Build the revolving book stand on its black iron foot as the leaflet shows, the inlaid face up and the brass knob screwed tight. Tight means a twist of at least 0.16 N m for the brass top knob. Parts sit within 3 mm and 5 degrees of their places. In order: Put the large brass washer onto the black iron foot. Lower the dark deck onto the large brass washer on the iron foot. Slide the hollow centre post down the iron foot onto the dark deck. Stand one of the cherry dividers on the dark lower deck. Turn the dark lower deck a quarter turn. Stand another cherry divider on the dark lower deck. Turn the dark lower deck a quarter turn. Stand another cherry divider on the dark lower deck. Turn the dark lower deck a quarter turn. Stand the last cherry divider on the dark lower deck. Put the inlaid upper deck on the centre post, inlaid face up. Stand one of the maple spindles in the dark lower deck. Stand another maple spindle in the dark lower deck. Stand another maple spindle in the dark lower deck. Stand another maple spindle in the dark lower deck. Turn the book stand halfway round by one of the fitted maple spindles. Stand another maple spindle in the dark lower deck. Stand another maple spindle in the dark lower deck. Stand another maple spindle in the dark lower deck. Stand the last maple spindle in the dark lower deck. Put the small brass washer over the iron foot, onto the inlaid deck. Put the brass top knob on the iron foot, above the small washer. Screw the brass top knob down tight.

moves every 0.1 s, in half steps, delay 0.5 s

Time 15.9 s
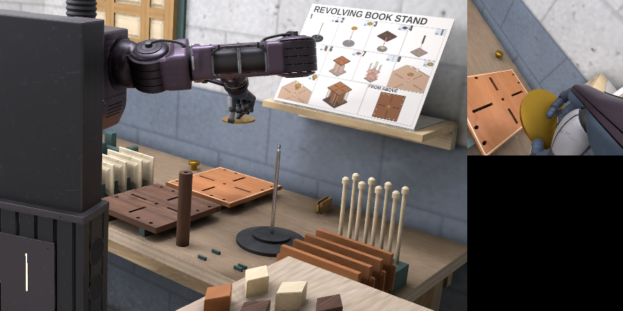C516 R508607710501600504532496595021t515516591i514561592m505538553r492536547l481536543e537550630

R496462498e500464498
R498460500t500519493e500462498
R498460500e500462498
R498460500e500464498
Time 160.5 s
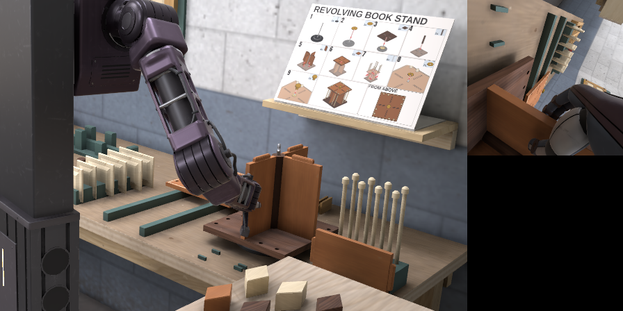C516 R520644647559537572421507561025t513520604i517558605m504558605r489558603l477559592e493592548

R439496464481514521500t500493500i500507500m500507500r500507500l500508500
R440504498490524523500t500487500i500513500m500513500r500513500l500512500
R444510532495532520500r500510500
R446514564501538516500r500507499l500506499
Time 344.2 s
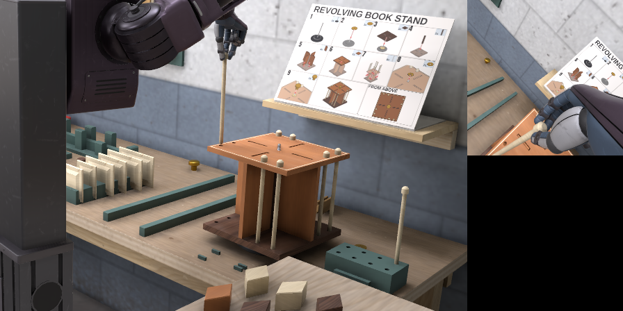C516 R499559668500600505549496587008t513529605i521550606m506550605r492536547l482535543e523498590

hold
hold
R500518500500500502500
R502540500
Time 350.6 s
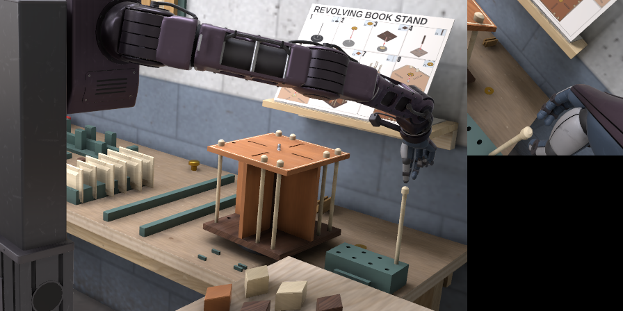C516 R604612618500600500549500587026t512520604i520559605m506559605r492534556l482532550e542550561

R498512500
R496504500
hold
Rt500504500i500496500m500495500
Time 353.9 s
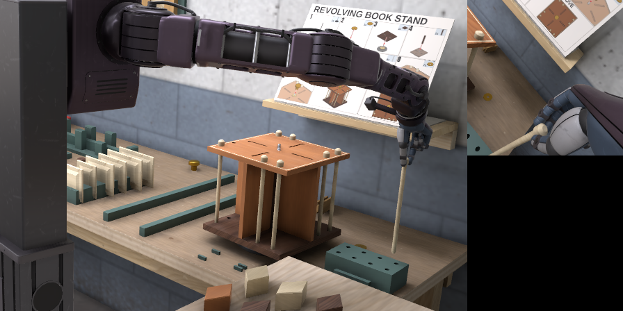C516 R599599622501600500549500587009t512526604i520548605m505548605r492535548l482534543e543540556

R426412537
R425416539
R419420544
R417426546
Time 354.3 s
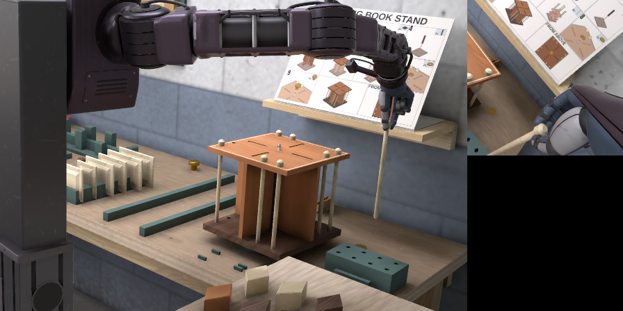C516 R587581628501600500549500587009t512526604i519548605m505547605r491535548l482535543e542527551

R413434552e486450529
R412440554e485450537
R408450557e483454541
R404458561e481460547
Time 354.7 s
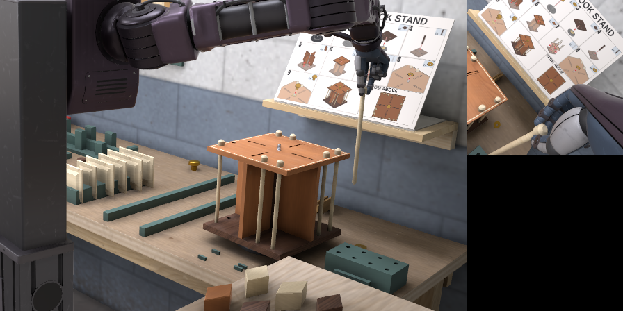C516 R573564635502600500549499587009t512526604i520547605m505547605r491536547l482535543e540518551

R402470563502500502500e480464554
R402478563e478468558
R400488565502498502500e476472562
R400496565e473476566
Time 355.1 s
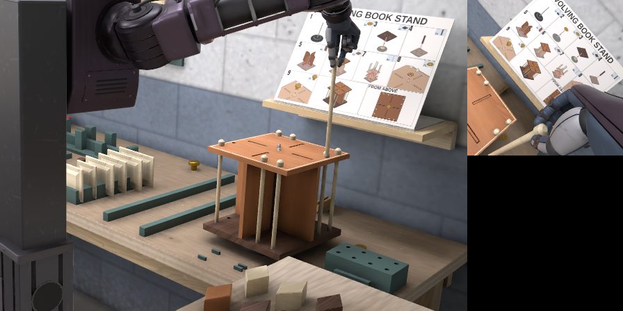C516 R556553646501600500549500587009t512526604i520547605m505547605r491536547l482535543e537508558

R398504563502500500500e471478568
R398510561504500500500t500509498i499496499m500495498e467482570
R400518559504500502500t500508498m500496498e465488571
R404524555t501509497e463494571
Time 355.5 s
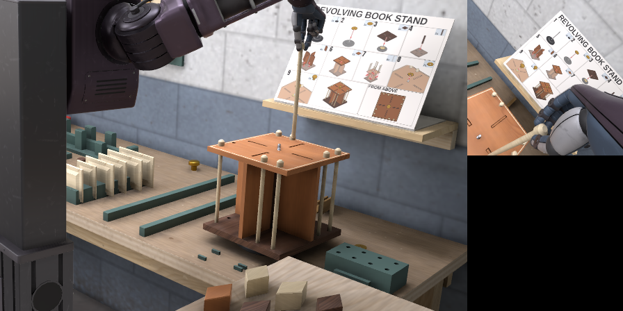C516 R538548658501600501549499587009t512526604i520547605m505547605r491536547l482535543e533501570

R425530543t501511497i499495498m499495498
R454536525
R481534509502500500500
Rt500507498i499496499m500496498
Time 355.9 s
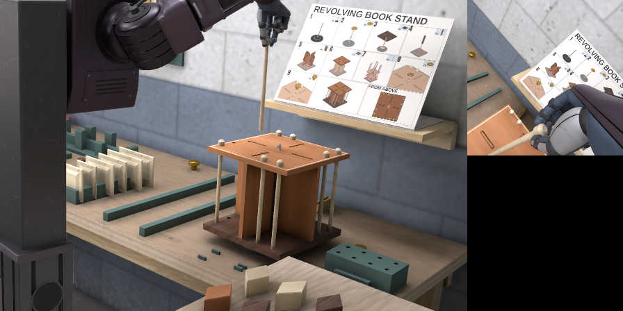C516 R518550670500600502548498587009t512526604i520548605m506547605r491536547l482535543e526498584

R498506498
hold
hold
R490504505
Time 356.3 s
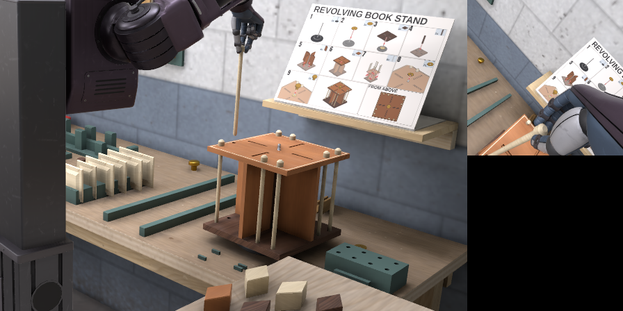C516 R508557677500600503549498587009t512526604i520548605m505547605r491536547l482535543e522499593

R489506509
R489506509
hold
hold
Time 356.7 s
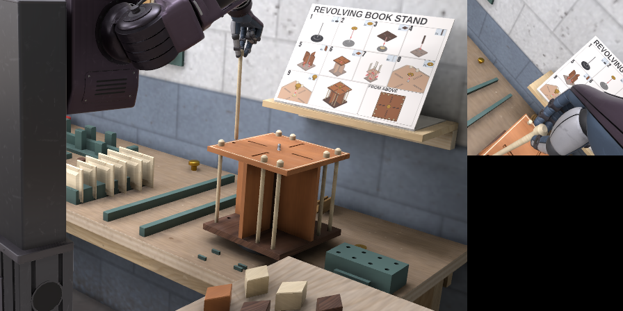C516 R508557676500600503549497587009t512526604i520548605m505547605r491536547l482535543e523499593

hold
hold
hold
R498500498
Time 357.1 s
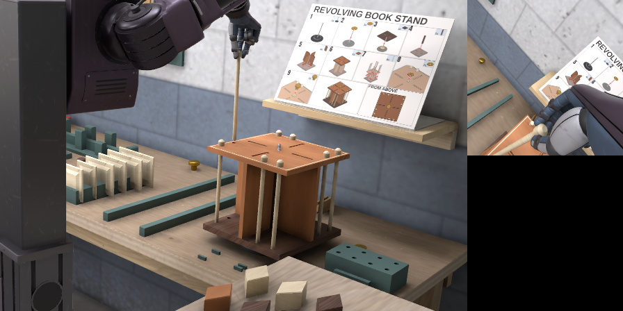C516 R507559678500600503549497587009t512526604i520548605m505547605r491536547l482535543e522500595

R498502498
R498506498
R496508500
R496510500
R496508500
R498506500
hold
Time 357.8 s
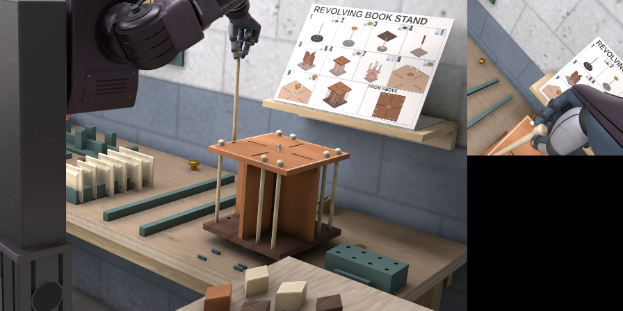C516 R507559677500600503549497587009t512526604i520548605m505547605r491536547l482535543e522500594

hold
hold
R498518498
R500540498500500502500
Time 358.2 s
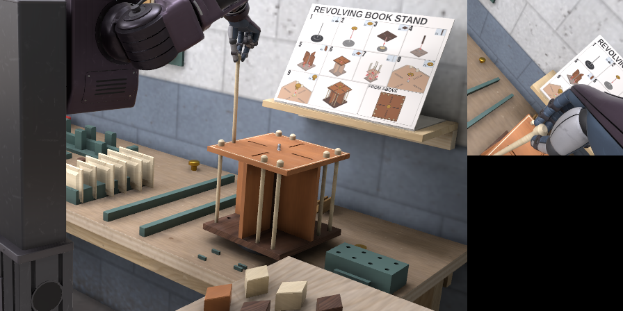C516 R507561677500600503549497587009t512526604i520548605m505547605r491536547l482535543e522501595

R500564498e511528509
R500578498502500502500e511534513
R498592498e511546519
R498600498e514562523
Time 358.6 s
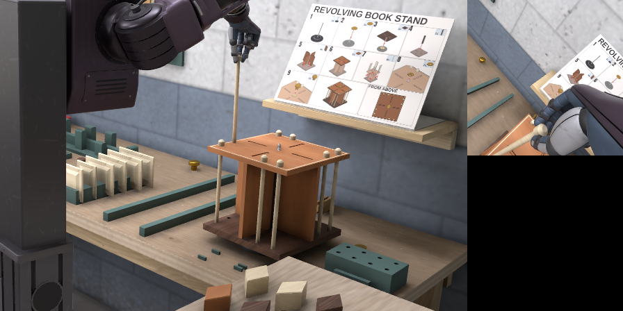C516 R507562677500600503549497587009t512526604i520548605m505547605r491536547l482535543e523501595

R498606498e521586519
R498604500e519590517
R498600500e513590515
R496594500e509590511
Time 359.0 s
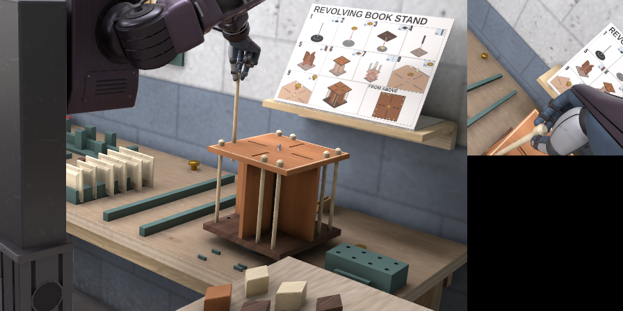C516 R508577677498600504549497587009t512526604i520547605m505547605r491536547l482535543e525508598

R496576498e506578506
R498554498
R498536498
R496526500t501506499i500497499m500497499
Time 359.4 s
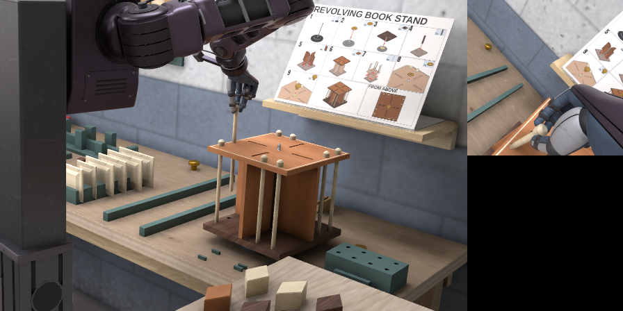C516 R508597677498600504549497587009t512526604i520547605m505547605r491536547l482535543e528525601

R496516500t500502500i500499500m500499500
Rt500499500i500501500m500501500
Rt500497500i500503500m500503500
Rt500495500i500505500m500505500
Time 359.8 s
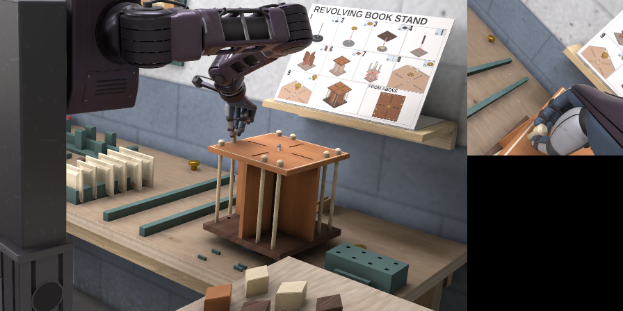C516 R508609677498600504549497587009t512526604i520547605m505547605r491536547l482535543e529536602

Rt500493500i500511500m500511500r500499504l500498502
Rt501498500i500508500m500508500r500499503l500499502
Rr500498506l500498504
R498498500r500500503
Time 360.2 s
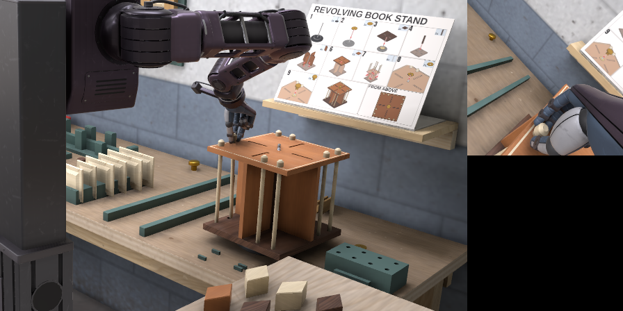C516 R508611677498600504549497587012t512524605i520549606m505549605r491536547l482535543e529538602

Rr500500503
Rr500500502l500500501
Rl501500501
Rl501500501
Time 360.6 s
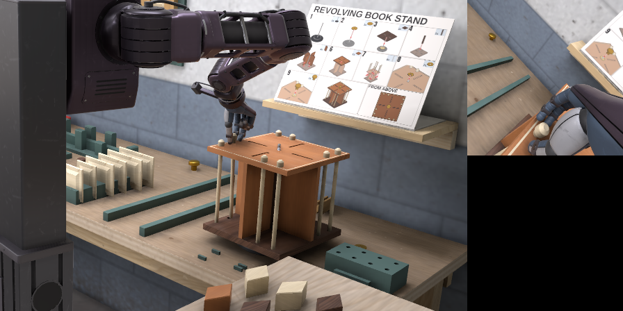C516 R508611677498600504549497587026t512520605i520558606m505558605r492535551l482534545e529538602

Rr500500501l500500501
Rl500500502
hold
R496498502
R492494507496500498500
R489490513
R487490515494500498500
R491492513496500498500
R493494509496500498500
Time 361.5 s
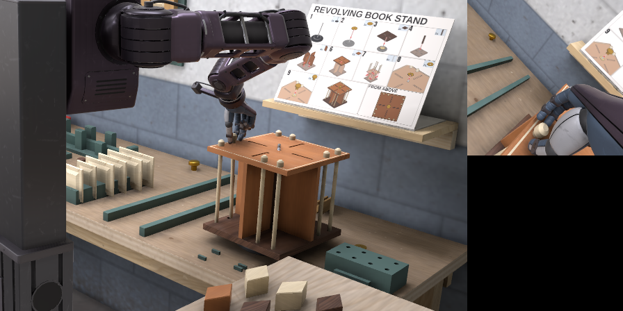C516 R508611677498600504549497587025t513520605i520558606m505558605r492534555l482533550e529538602

R496496506
hold
R498498500
R500498500
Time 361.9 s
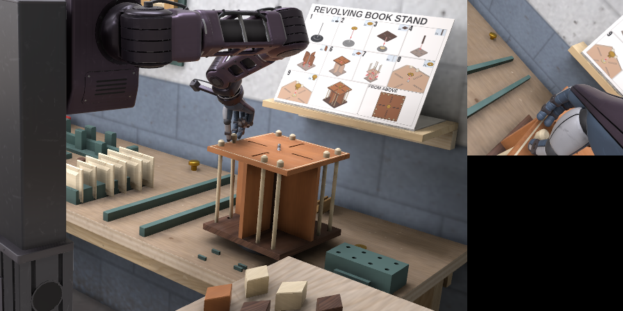C516 R506610679499600501548499587025t513520605i520558606m505558605r492534555l482533550e526536605

hold
R500500500
R500500500
hold
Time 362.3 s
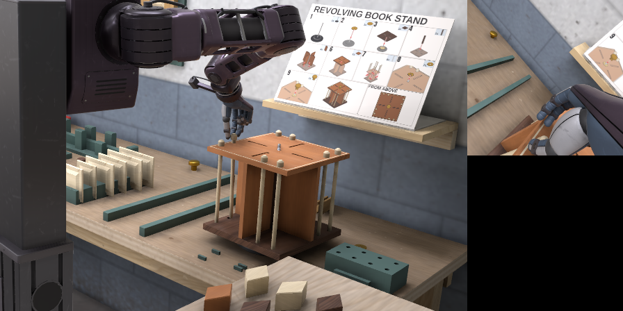C516 R506609680500600500549500587025t513520605i520558606m505558605r492534555l482533550e526536606

R500498500
hold
hold
R498500500
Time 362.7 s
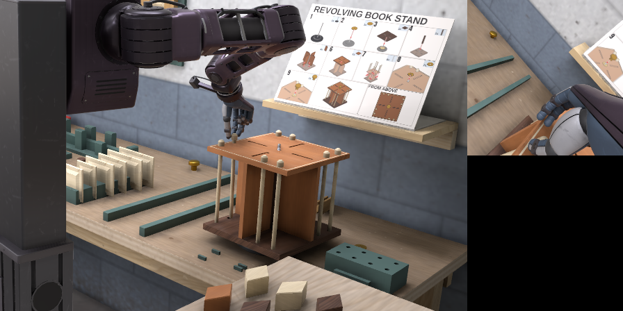C516 R507609680500600500549500587025t513520605i520558606m505558605r492534555l482533550e526536606

R496500500
R490500499
R488500499
hold
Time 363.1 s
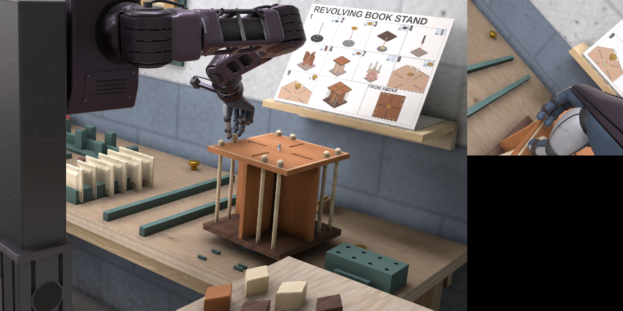C516 R507609680500600500549500587025t513520605i520558606m505558605r492534555l482533550e526536606

R496498498
hold
hold
hold
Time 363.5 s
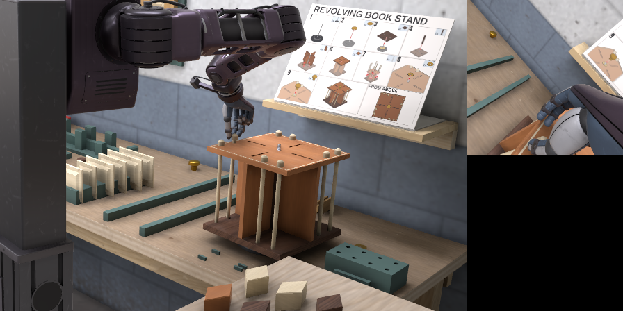C516 R506609680500600500549500587025t513520605i520558606m505558605r492534555l482533550e526536606

hold
R496482500
R496466500e500472498
R498458500e498466500
R498462500
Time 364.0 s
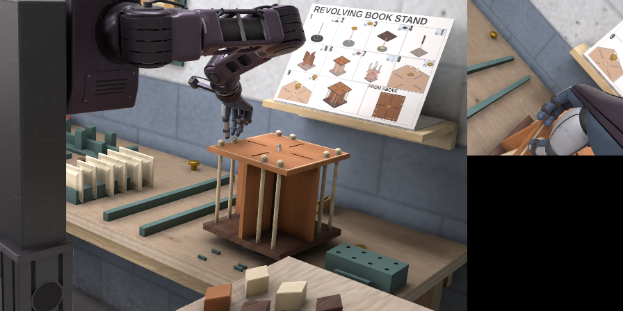C516 R506609680500600500549500587025t513520605i520558606m505558605r492534555l482533550e526536606

R498474500
hold
hold
hold
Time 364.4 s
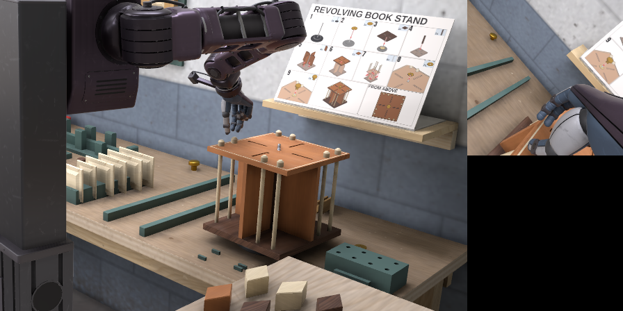C516 R506604680500600500549500587025t513520605i520558606m505558605r492534555l482533550e526532606

hold
hold
R498500498
hold
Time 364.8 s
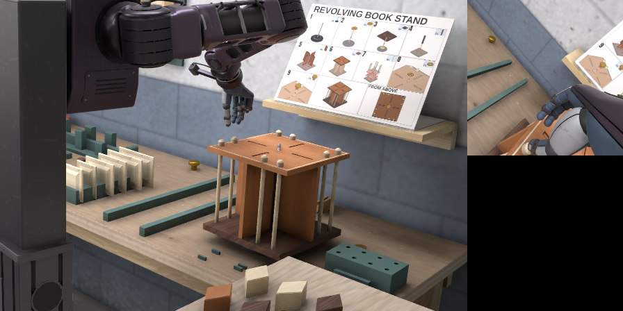C516 R506601680500600500549500587025t513520605i520558606m505558605r492534555l482533550e526530605

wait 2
R496500500 B503498505
B513493518
B526487536
B538482551
B544479559
B544478560
B538481553
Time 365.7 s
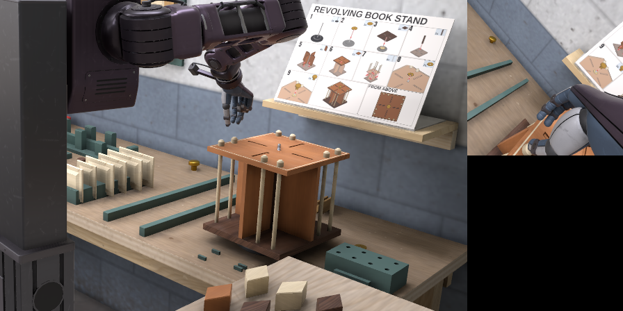C516 R505601682500600500547500588025t513520605i520558606m505558605r492534555l482533550e528530608

B529485540
B515492521
hold
hold
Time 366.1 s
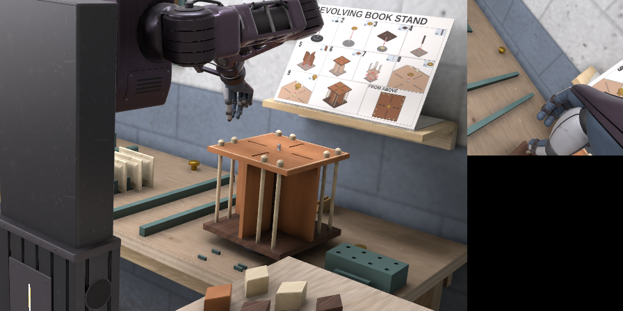C516 R506602700500600500532501595025t513520605i520558606m505558605r492534555l482533550e539530631

hold
hold
hold
hold
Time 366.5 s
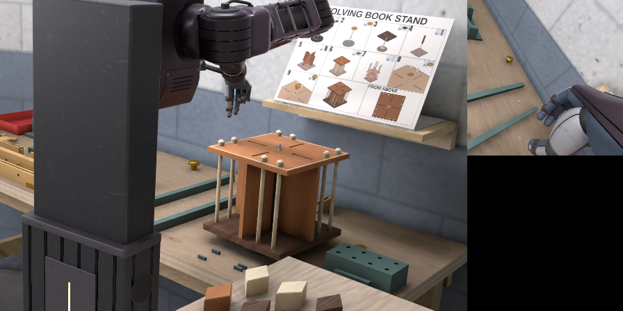C516 R505602709500600500524500597025t513520605i520558606m505558605r492534555l482533550e543530642

hold
hold
R496500498
R498510500e500512500
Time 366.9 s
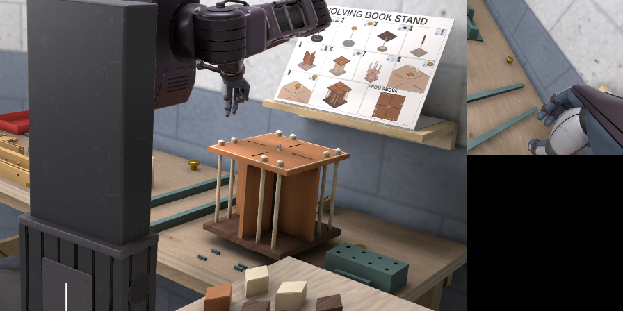C516 R504601708500600500524500597025t513520605i520558606m505558605r492534555l482533550e543530641

R498528500e500528500
R498544500e500544500
R498554498e500552500
R498556498e500556500
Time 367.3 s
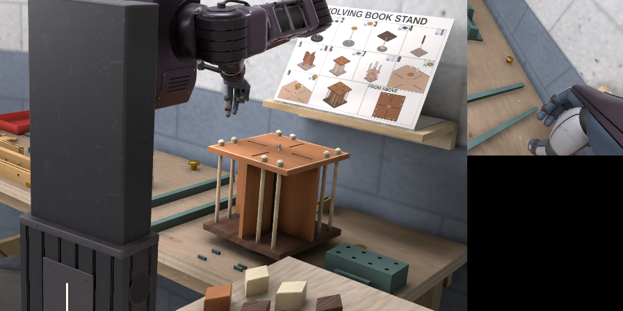C516 R504601708500600500524500597025t513520605i520558606m505558605r492534555l482533550e543530641

R498552498e500552500
R498540500e500544500
R498522500e500526500
hold
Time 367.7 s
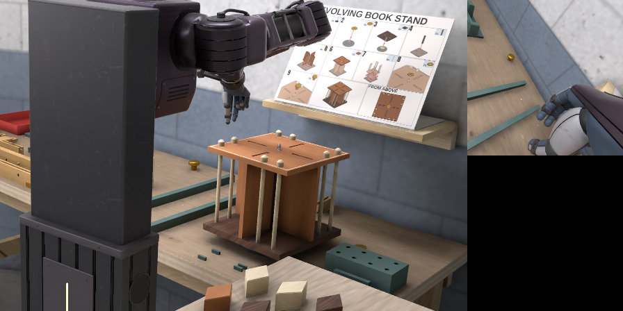C516 R504609708500600500524500597025t513520605i520558606m505558605r492534555l482533550e543538642

hold
R496500498
hold
hold
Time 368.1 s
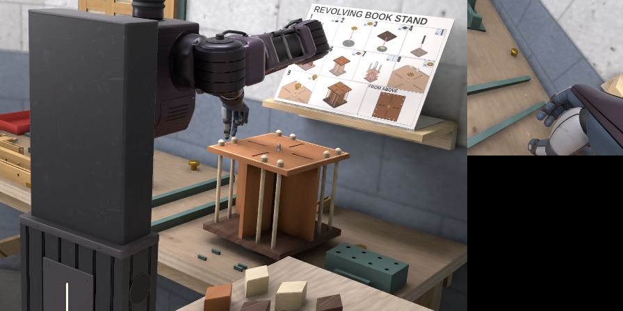C516 R505617708500600500524500597025t513520605i520558606m505558605r492534555l482533550e543546642

R498500498
Rt499496501i499506501m500495497
Rt499485502i497517502m499484486
Rt500476500i496523500m499479471
Rt501475497i495523497m500485464
Rt500482497i495515496m501494475
Rt500491498m501500487
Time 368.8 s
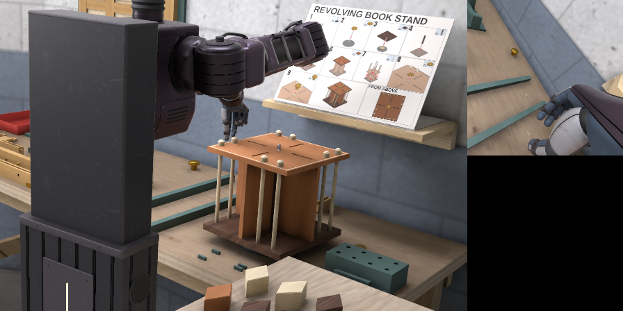C516 R504617708500600500524500597025t513520605i520558606m505558605r492534555l482533550e543546642

Rm501500495
Rm500500497
hold
R504494496
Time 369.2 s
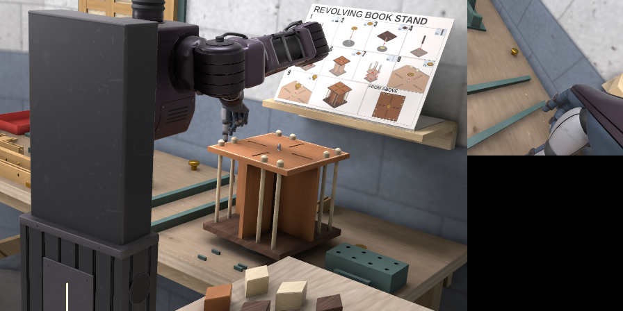C516 R504618708500600500524500597052t513496605i515584605m504536571r492534555l482533550e543546642

R519482489
R539466477
R562450466
R577440457500500498500e556452434
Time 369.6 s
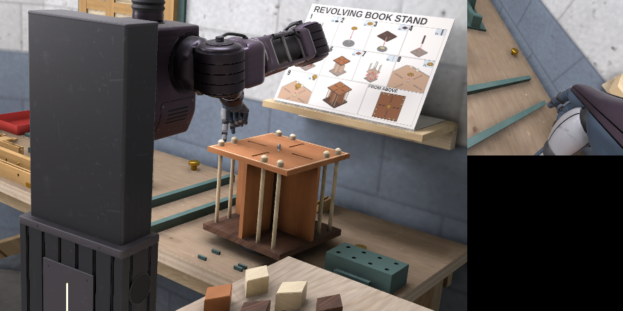C516 R504617708500600500524500597060t512490603i513589604m505537562r492534555l482533550e543546642

R585438452502498498500e557454424
R587442450t500504501i500492501e556456414
R589446448
R590452446500498498500t500508500i500488495
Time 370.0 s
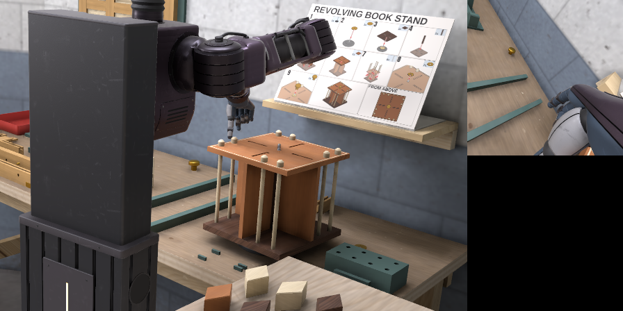C516 R512612705500600500524500597060t512490603i513589604m505537562r492534555l482533550e549542636

R592458443t500510495i500487487
R594464443t500512488i500489487
R596472441500498500500t500511487i500496493e533496401
R596484439t500507491i500497498e527502404
